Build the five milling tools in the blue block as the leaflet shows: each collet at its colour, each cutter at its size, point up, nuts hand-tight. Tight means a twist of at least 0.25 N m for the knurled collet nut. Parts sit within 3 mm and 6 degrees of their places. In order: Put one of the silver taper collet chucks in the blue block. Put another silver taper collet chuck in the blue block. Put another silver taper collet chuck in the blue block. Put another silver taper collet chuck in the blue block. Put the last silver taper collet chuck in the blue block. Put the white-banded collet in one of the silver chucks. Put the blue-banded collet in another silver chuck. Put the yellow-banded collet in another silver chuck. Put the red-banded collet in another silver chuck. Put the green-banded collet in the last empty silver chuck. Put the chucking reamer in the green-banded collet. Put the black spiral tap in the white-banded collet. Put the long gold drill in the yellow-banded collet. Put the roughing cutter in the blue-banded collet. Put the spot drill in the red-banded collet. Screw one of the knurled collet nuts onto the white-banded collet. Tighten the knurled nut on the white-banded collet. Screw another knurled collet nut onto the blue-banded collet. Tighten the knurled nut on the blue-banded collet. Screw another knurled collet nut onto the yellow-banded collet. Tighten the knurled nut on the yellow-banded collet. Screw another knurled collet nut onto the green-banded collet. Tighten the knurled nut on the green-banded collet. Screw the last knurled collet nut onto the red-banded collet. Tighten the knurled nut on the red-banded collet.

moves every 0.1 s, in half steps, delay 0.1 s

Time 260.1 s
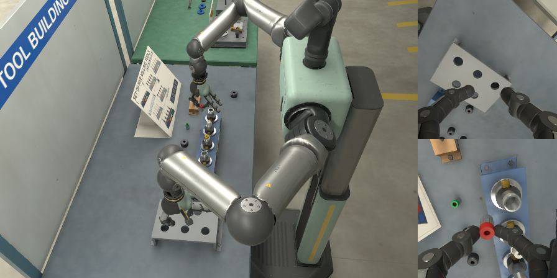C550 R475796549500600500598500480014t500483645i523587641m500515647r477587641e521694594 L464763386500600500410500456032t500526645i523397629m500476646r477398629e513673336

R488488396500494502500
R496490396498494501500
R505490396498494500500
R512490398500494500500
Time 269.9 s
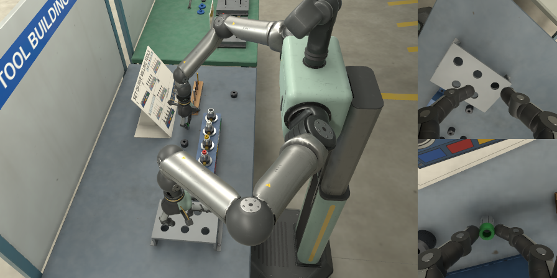C550 R456832558500600500534500594017t500482645i523599632m500516648r477603629e507708580 L464763386500600500410500456032t500526645i523397629m500476646r477398629e513672336

Rt500506497i500500499m500489495r500496503
Rt500509496i500496503m500488494r500494505
R502494500500502500500i500494505r500494505
R502474500500504500500t500507498i500495504m500490496r500494505
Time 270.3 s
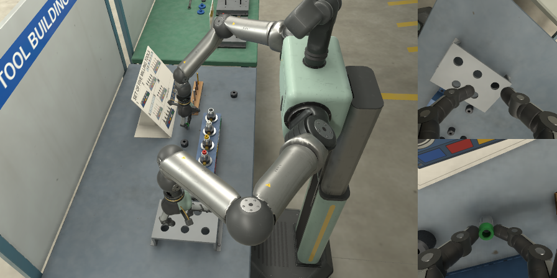C550 R456832558500600500535500594015t500482645i523595636m500514647r477598633e508708580 L464763386500600500410500456032t500526645i523397629m500476646r477398629e513672336

R502448500500510500500t500505499m500493498r500494505
R502424500500526500500t500504499i500501499m500494498r500494504
R502406499500540500500i500502498r500498501
R502398500500550500500m500493497r500501499
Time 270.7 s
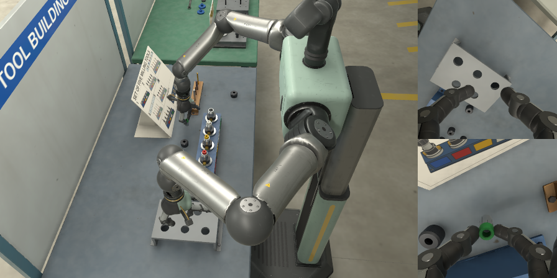C550 R456822558500600500544500590015t500482645i523592638m500515647r477593637e510703584 L464763386500600500410500456032t500526645i523397629m500476646r477398629e513672336

R506398501500556498500t500506498i500503498m500491497r500498501
R515398499500562498500i500503498m500490496r500495503
R525400500498564500500t500507498i500501499m500489496r500494504
R545414501498564500500t500508497i500499501m500488495r500493504e538466530 Le495502503
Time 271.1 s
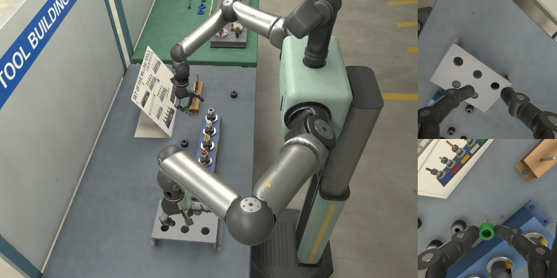C550 R458800558500600501577500564015t500482645i523591638m500515647r477590639e516694590 L464763386500600500410500456032t500526645i523397629m500476646r477398629e513672336

R566428499500564498500i500498501r500494503e547462534
R587456498500562498500i500496502r500495503e554472534
R597482499499558498500r500495502e558492533
R593514500499552498500i500495503r500495502e556510532
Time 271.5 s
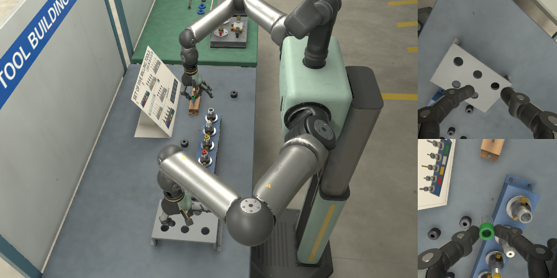C550 R473785558499600501599500517014t500482645i523588640m500514647r477583643e531687600 L464763386500600500410500456032t500526645i523397629m500476646r477398629e513673336

R576540502500542500500i500494503r500497501
R549550502500526498500r500498501
R523546499500512498500
R506526499i500496502
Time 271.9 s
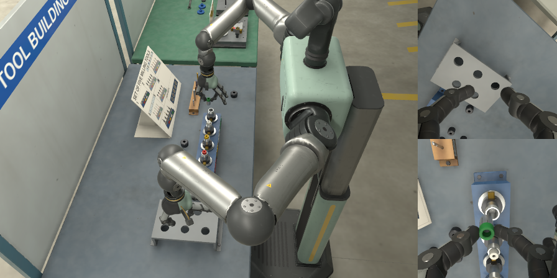C550 R487792558500600501600500492014t500482645i523583643m500514647r477579645e537690603 L464763386500600500410500456032t500526645i523397629m500476646r477398629e513673336

Rt500505499m500491497
Ri500499500m500493497r500502499
R504498499t500504499i500504498m500494498r500506497
Ri500507496r500509496
